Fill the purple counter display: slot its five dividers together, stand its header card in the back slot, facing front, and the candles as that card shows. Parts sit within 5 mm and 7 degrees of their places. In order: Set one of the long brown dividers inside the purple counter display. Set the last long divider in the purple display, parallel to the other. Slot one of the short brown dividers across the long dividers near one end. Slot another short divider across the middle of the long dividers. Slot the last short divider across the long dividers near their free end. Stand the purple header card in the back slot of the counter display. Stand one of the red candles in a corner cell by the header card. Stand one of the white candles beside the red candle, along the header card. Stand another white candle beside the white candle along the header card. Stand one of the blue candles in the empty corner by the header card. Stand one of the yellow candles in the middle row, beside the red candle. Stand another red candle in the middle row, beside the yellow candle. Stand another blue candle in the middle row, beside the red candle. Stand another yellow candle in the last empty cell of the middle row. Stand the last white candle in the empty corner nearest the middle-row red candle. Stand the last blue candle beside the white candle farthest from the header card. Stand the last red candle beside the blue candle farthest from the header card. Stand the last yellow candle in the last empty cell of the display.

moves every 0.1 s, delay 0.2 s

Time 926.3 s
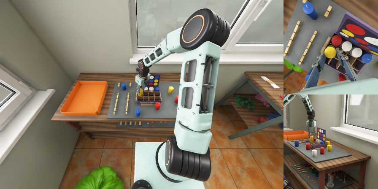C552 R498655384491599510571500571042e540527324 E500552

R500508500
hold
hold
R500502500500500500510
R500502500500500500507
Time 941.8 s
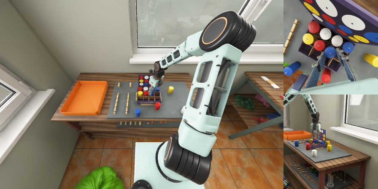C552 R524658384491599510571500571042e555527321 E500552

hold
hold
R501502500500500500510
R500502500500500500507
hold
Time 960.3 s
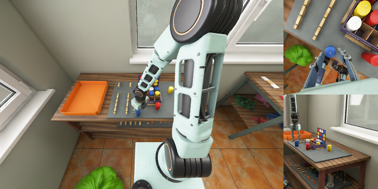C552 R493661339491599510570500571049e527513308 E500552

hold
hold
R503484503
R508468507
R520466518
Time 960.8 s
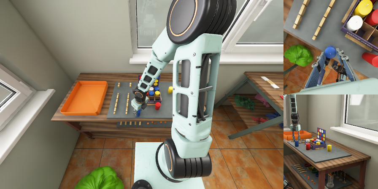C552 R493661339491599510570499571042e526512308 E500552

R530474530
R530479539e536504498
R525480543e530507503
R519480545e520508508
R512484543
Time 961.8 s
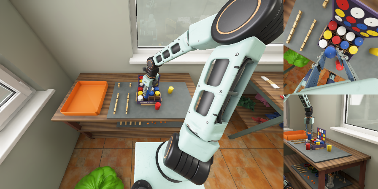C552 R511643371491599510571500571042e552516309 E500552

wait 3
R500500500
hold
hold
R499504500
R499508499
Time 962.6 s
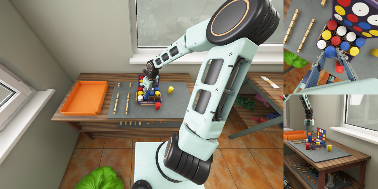C552 R511646371491599510571499571042e551517311 E500552

R499511499
R500514500
R500520500
R500524500
R500521500
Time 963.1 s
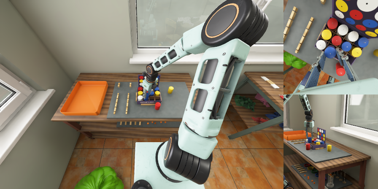C552 R510653371491599510571499571042e550520315 E500552

R500516500
R501509499
hold
hold
R500501500500500500510
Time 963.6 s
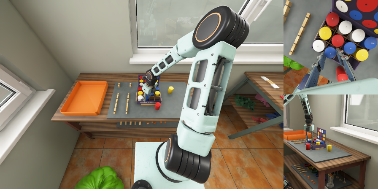C552 R510660371491599510570499571042e549523319 E500552

R500501500500500500507
hold
hold
R501497500
R504485498500501500500
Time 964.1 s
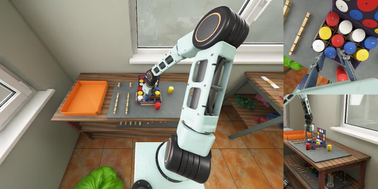C552 R510661371491599510570499571050e549523319 E500552

R508475494500501500505
R520478486500503500500
R532487478500505500500
R538492474500506500500
R537493474500506500500
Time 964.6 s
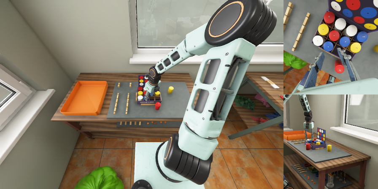C552 R519652365491599511574499567055e553515308 E500552

R533494477499505500500
R527497481499504500500e513494480
R516505489
R507511496
R501509499
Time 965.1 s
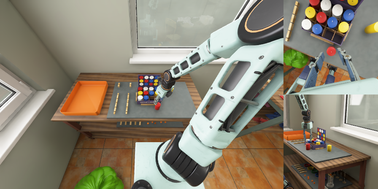C552 R535650354492599512579499561055e559511297 E500552

R500504499
hold
hold
hold
R499508499
R498517499
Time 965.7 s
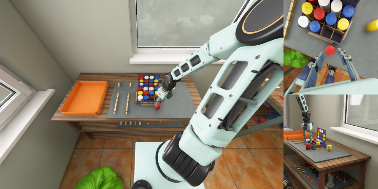C552 R535653354492599511579499561055e559512299 E500552

R499520499
R500518500500501500484
R500512500
R500506500
hold
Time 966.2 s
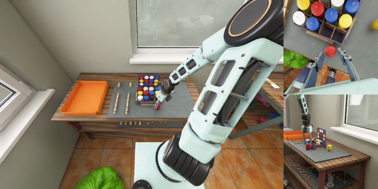C552 R534661353492599511579500561052e558516306 E500552

hold
hold
hold
R500483500
R499464501500499500500
R497453504
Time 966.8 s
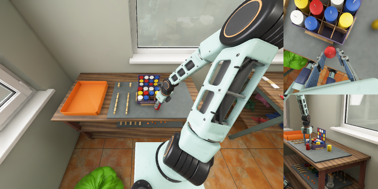C552 R534661353492599511580500561042e558514304 E500552

R492456510500498500500
R482471523500495500500
R474488535500492501500
R477499537499492501500
R485502530500494500500
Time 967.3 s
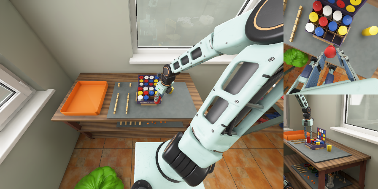C552 R529641361492599511576499565042e558510298 E500552

R492508517
R497513506501499500500
R500511501
hold
hold
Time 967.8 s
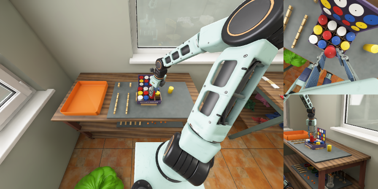C552 R523645371491599510571499571042e558516307 E500552

hold
hold
R501505500
R501510499
R501513499
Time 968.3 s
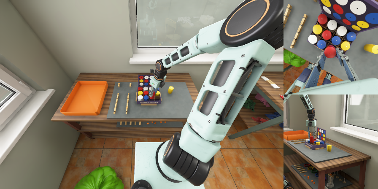C552 R523646371491599510571499571042e558516307 E500552

R500514500e503507508
R500520500
R500524500
R499521500
R500515500
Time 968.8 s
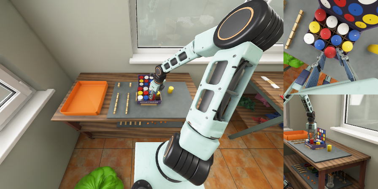C552 R524656371491599510571500571042e559521314 E500552

R501508499
R500502500
hold
hold
R500501500500500500510
R500501500500500500507
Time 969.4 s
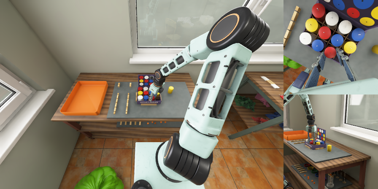C552 R524660371491599510571500571042e558523316 E500552

hold
hold
R501491501
R503475502
R513470508501500500505
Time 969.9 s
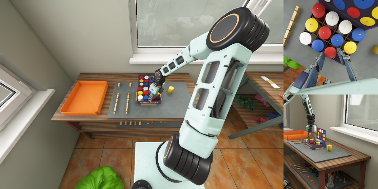C552 R524660371491599510571500571049e558523315 E500552

R528480517
R540491525
R543497526
R543498527
R543498527
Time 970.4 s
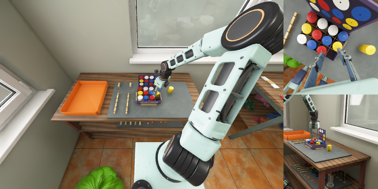C552 R535650378491599510571499571055e565522310 E500552

R544498527e524519504
R544498527
R542498526
R536499522
R526503516
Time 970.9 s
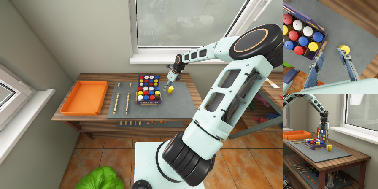C552 R559649392491599510571500571055e578532313 E500552

R513510508
R504511503
R501506501
R500502500
hold
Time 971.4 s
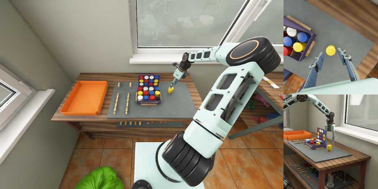C552 R571652399491599510571499571055e582539316 E500552

hold
hold
R500508498
R501516497
R501520498
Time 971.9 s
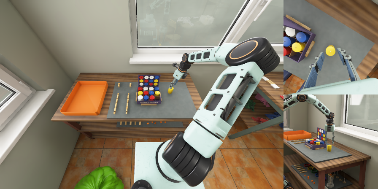C552 R571652399491599511571499571055e582539316 E500552

R500518500500500500484
R500513500
R500506500
R500502500
hold
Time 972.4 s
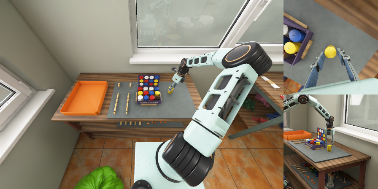C552 R571661398491599510571499571043e583543318 E500552

hold
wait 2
R497484496
R492469491
R482467480
R471477469
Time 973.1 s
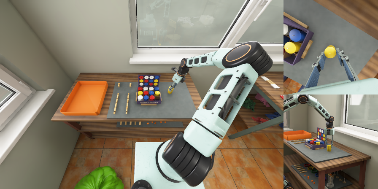C552 R571659397491599510571499571042e583542317 E500552

R466482464e488469477
R466483463
R466483463
R464483466
R463484476
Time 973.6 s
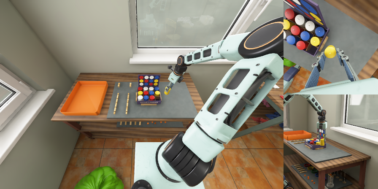C552 R554645380491599511571498571042e573521303 E500552

R464488487
R473498495
R486508499
R495515500
R499516500
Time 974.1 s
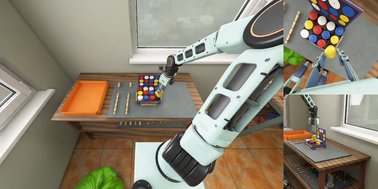C552 R537640371492599510571499571042e565515301 E500552

R500510500
R500504500
hold
hold
hold
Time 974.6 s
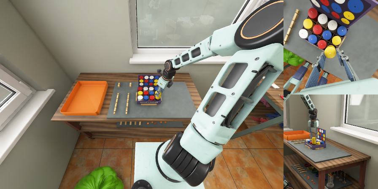C552 R536646371491599510571499571042e565517304 E500552

R501504501
R501509501
R501513500
R500515499
R500520500
R500523500
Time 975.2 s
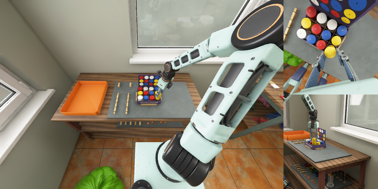C552 R536650371491599510571499571042e566519307 E500552

R501522500
R500516499
R500508500
R500502500
R500502500
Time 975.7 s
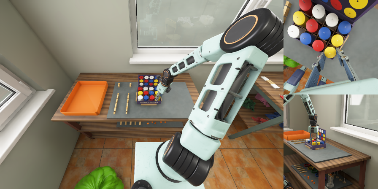C552 R536660371491599510571499571042e565524313 E500552

hold
R500502500500500500510
R500502500500500500507
hold
hold
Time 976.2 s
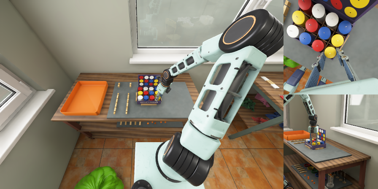C552 R537661371491599510571499571044e565524313 E500552

R500498500
R500484500
R502467500500500500540e505486479
R511458500
R522460500
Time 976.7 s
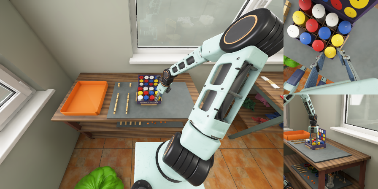C552 R537656371491599510571499571050e566521308 E500552

R533465499
R539473498
R538479499
R531483500
R517490499
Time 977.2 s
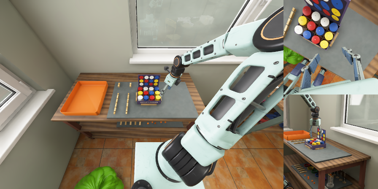C552 R552637370491599510571499571089e572515294 E500552

R505497500500500500500
hold
R500501500
hold
hold
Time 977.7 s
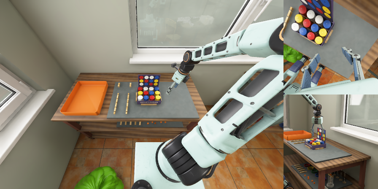C552 R558634370491599510571499571089e573514291 E500552

hold
hold
hold
hold
hold
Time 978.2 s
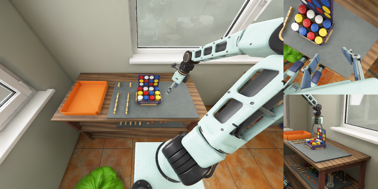C552 R558634370491599510571499571089e573514292 E500552

hold
hold
hold
hold
hold
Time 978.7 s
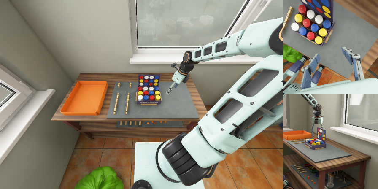C552 R558634370491599510571499571089e573514292 E500552

done
